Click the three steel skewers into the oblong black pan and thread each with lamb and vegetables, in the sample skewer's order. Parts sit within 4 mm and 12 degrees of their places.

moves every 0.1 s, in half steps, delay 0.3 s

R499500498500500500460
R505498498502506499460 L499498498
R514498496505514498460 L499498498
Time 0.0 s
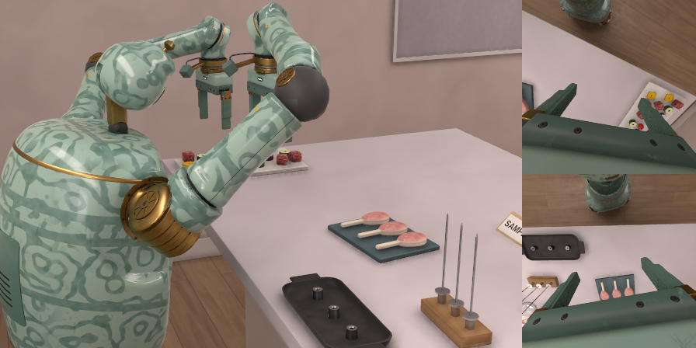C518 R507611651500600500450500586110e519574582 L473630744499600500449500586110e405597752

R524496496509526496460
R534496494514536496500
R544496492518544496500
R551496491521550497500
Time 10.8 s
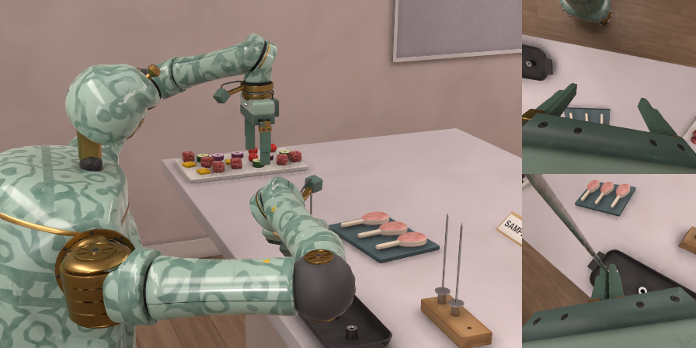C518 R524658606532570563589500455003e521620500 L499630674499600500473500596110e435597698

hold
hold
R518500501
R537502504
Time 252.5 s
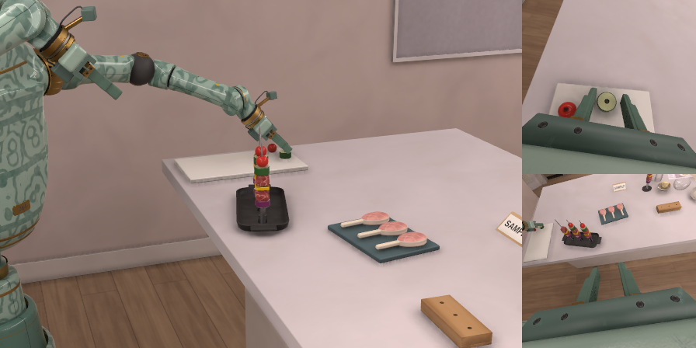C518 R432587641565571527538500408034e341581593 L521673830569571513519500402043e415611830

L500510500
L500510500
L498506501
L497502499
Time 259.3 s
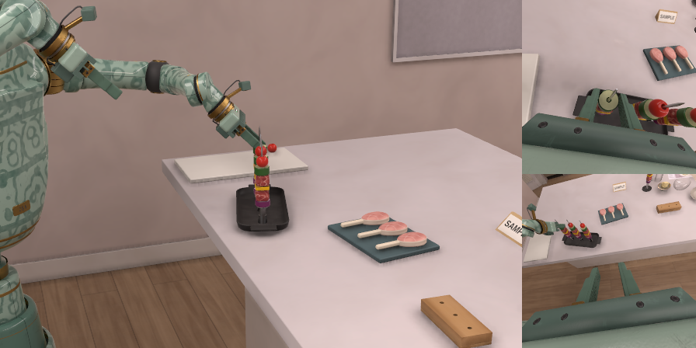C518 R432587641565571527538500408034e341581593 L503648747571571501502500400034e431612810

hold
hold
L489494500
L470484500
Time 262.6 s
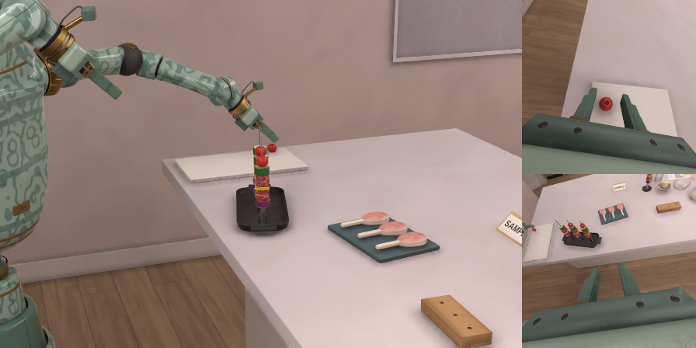C518 R432587641565571527538500408034e341581593 L512668845570570514520500402043e405605838

L498508501
L498510501
L498510501
L500510500
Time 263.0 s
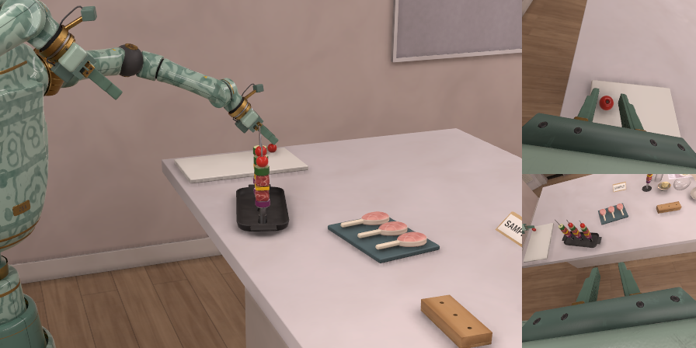C518 R432587641565571527538500408034e341581593 L511670845569571514520500402036e406606838

L500508500
L500508500
L498510501
L498510501
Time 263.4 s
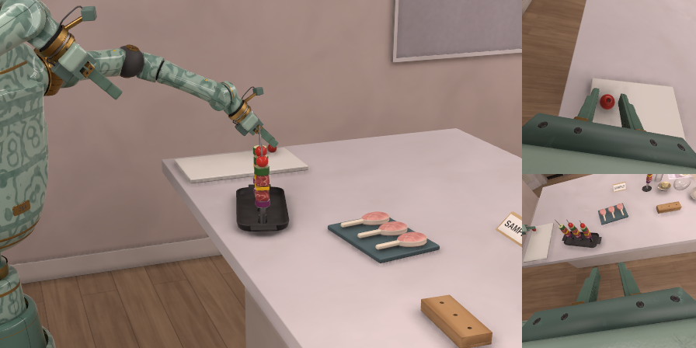C518 R432587641565571527538500408034e341581593 L511673845569571514520500402036e406607838

L500510500
L499510498
L499508498
hold
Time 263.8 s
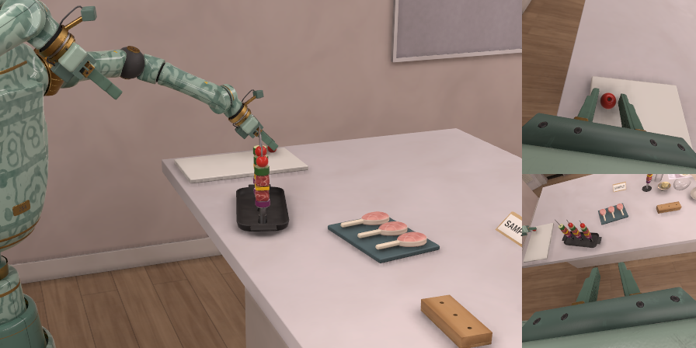C518 R432587641565571527538500408034e341581593 L511675845569571514520501402036e407608837

hold
hold
L498498501500500500497
L498498501500500500496
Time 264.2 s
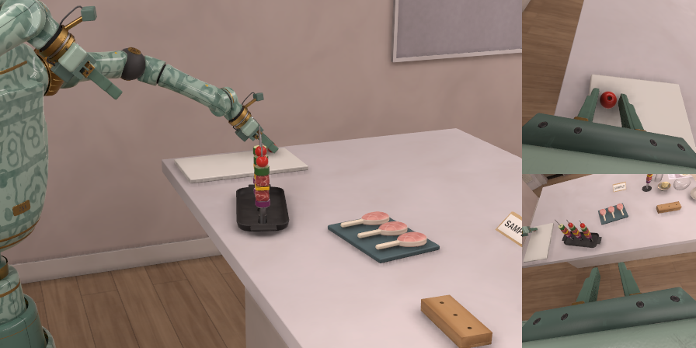C518 R432587641565571527538500408034e341581593 L511677844569571514520500402036e407608837

hold
L500498500500500500497
hold
L500498500500500500497
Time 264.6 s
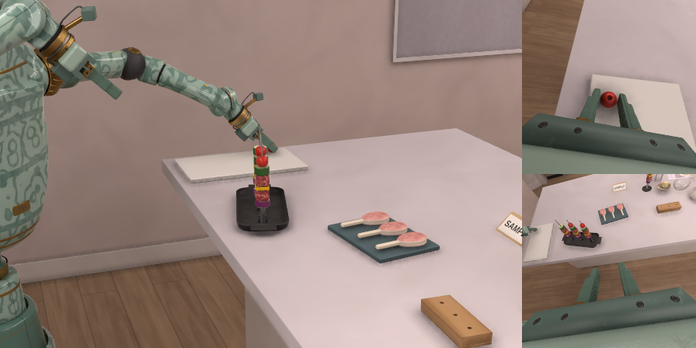C518 R432587641565571527538500408034e341581593 L511677845569571514520500402032e407608837

hold
hold
L499486498
L498464496
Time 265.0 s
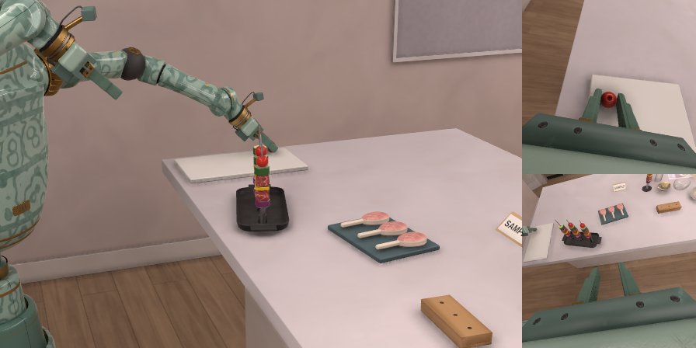C518 R432587641565571527538500408034e341581593 L511676845569571514520501402027e407608837

L495436489
L492414473500502500500
L488412448500504500500
L482428425500504500500
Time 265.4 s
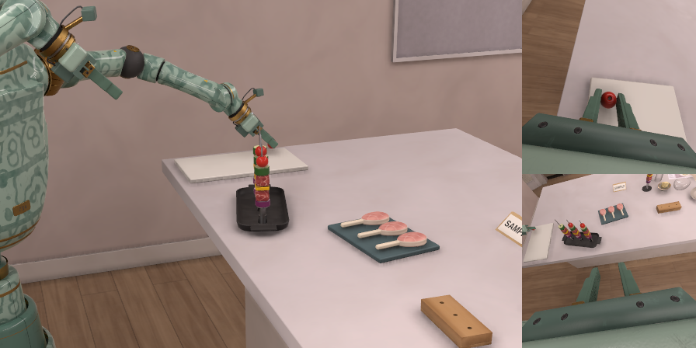C518 R432587641565571527538500408034e341581593 L511672844569571514520501402027e406607838

L480442408500504500500
L478450400500506500500
L478450399500506500500
L477452397498506501500
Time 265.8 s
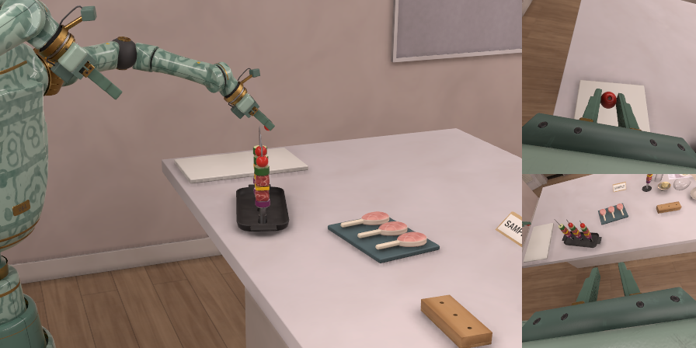C518 R432587641565571527538500408034e341581593 L508655832569571513517501402027e402601841

L479452396498506501500
L479452398500506500500
L477452397500506500500
L478452399500506500500
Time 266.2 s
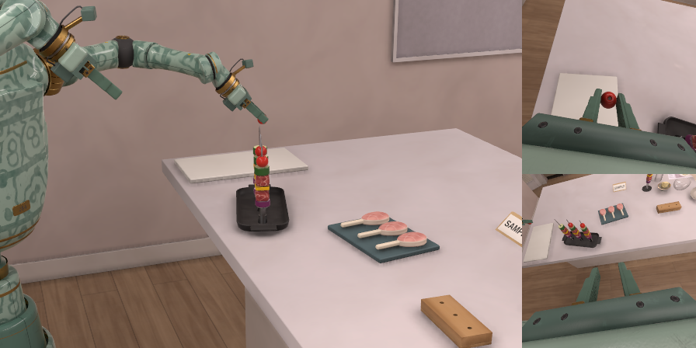C518 R432587641565571527538500408034e341581593 L504645811570571510514500401027e402600841

L478452399498506501500
L478454399498506501500e549512461
L477458397500506500500e554508453
L478464394e558508444
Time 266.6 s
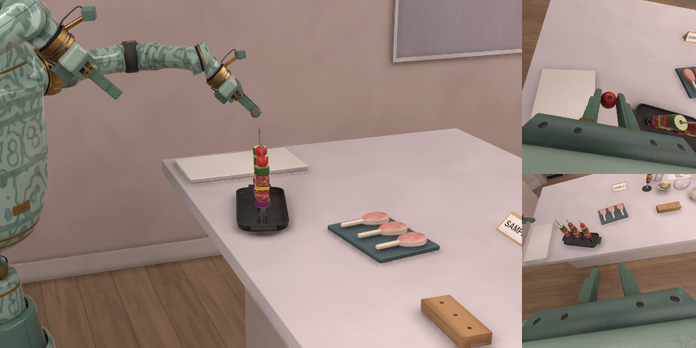C518 R432587641565571527538500408034e341581593 L499634789570571507509501400027e408603837

L477474392500504500500
L476484390500506500500
L476494401500506500500
L482500423500504500500
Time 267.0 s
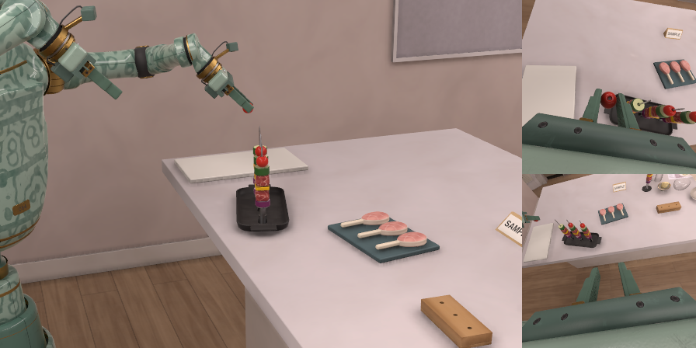C518 R432587641565571527538500408034e341581593 L494626767571571504506500400027e420605827

L487502451500504500500
L495500478
L498500496
hold
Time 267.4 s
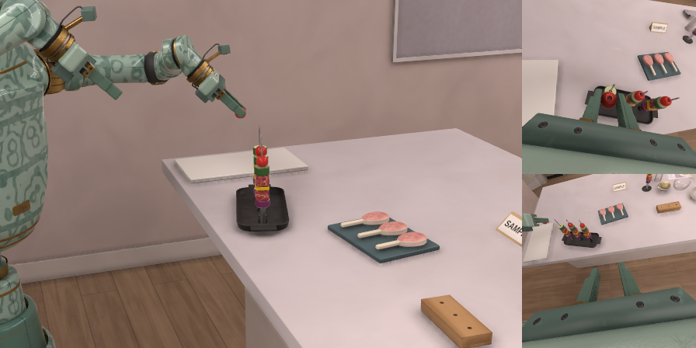C518 R432587641565571527538500408034e341581593 L490625748571571502503500400027e430607814

hold
hold
L522500501
L545500502
L553502501
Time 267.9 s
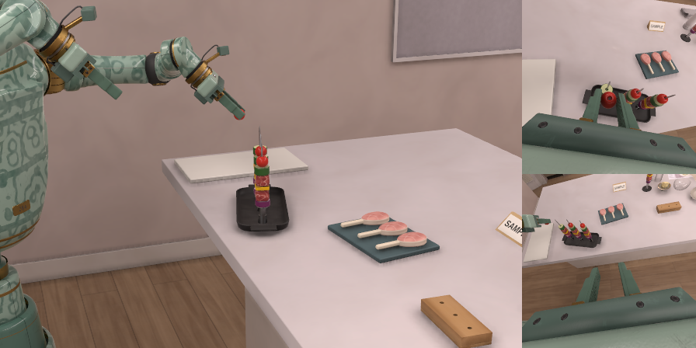C518 R432587641565571527538500408034e341581593 L490626747571571501502500400027e431607812

L548504501
L533508501
L518512501
L507518501
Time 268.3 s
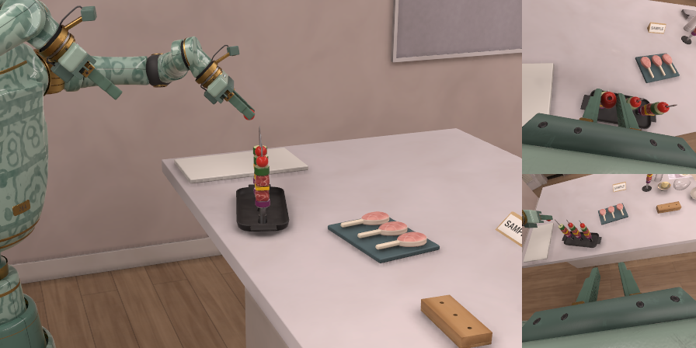C518 R432587641565571527538500408034e341581593 L497626747570571502502500400027e432608809

L502526499
L500538500
L498550501
L498558501
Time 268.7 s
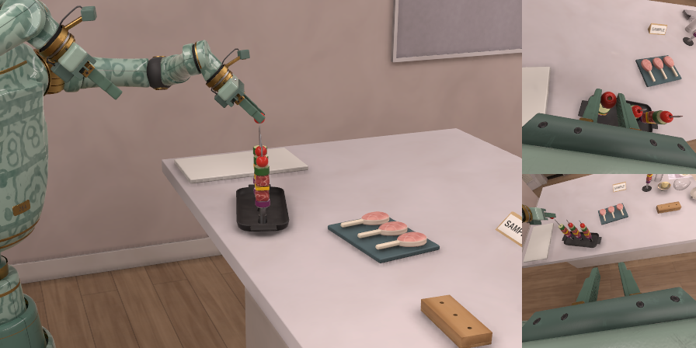C518 R432587641565571527538500408034e341581593 L503629747571571501502500400027e433610808

L498554501
L498532501
L498510501
hold
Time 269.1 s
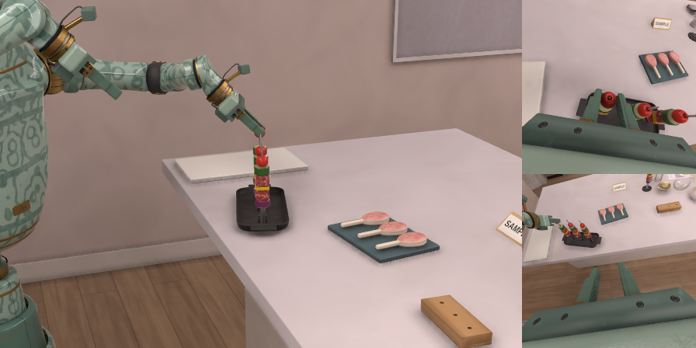C518 R432587641565571527538500408034e341581593 L503639747571571501502500400027e431614809

hold
L501498502500500500528
hold
L498498501
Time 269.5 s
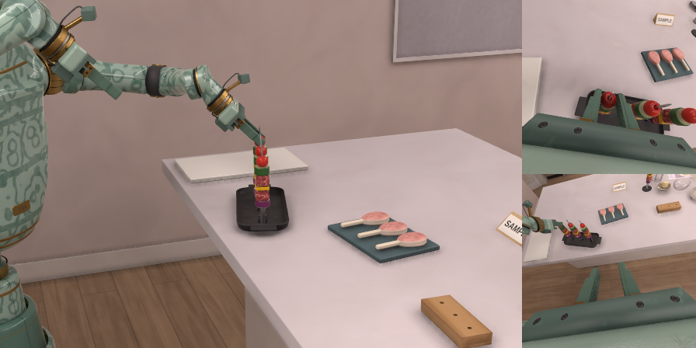C518 R432587641565571527538500408034e341581593 L502643747571571501502500400027e431615809

hold
L489496500
L474492500
L452484499
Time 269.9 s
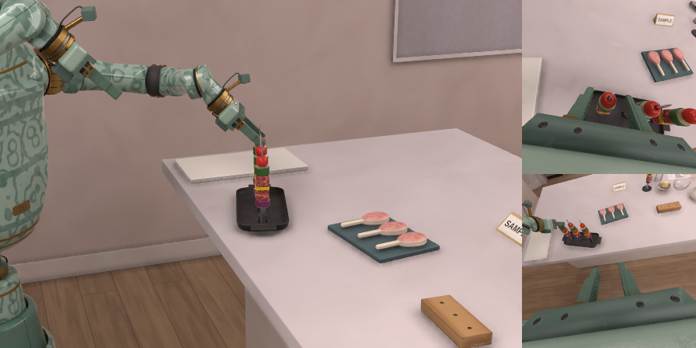C518 R432587641565571527538500408034e341581593 L502643747571571501502500400055e431615809

L429476498
L416466497
L418454497
L428442499
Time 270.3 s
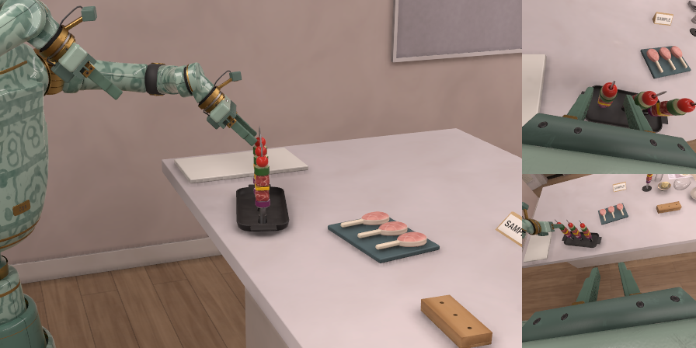C518 R432587641565571527538500408034e341581593 L495641747571571501502500400055e430614811

L438430499
L452432499
L464444498
L478464499
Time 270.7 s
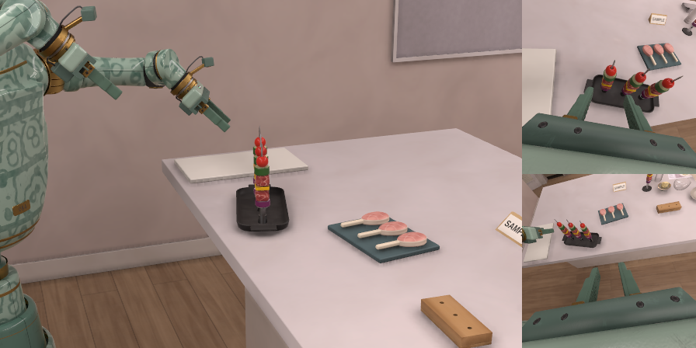C518 R432587641565571527538500408034e341581593 L479631746571570501501500400055e429610815

L491484500
L498496501
hold
hold
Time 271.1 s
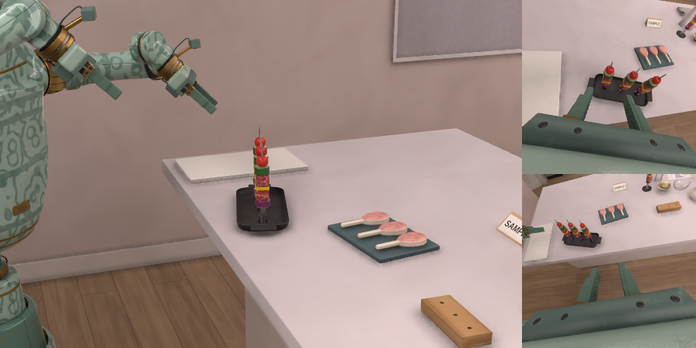C518 R432587641565571527538500408034e341581593 L472621746571571501502500400055e430604814

hold
hold
hold
hold
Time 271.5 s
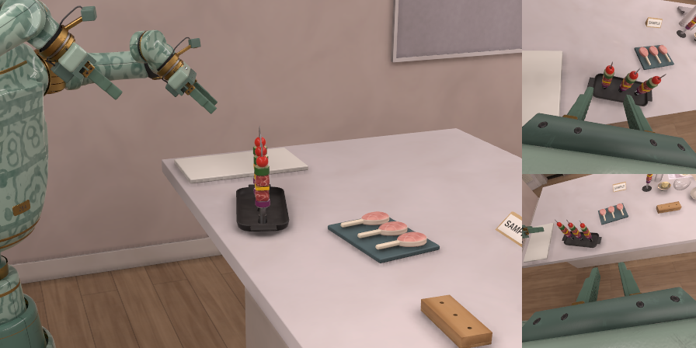C518 R432587641565571527538500408034e341581593 L473621746571571501502500400055e430603814

hold
hold
hold
hold
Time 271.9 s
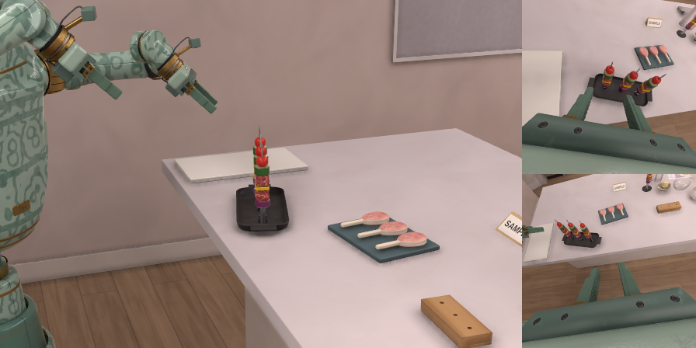C518 R432587641565571527538500408034e341581593 L473621746571571501502500400055e430603814

done
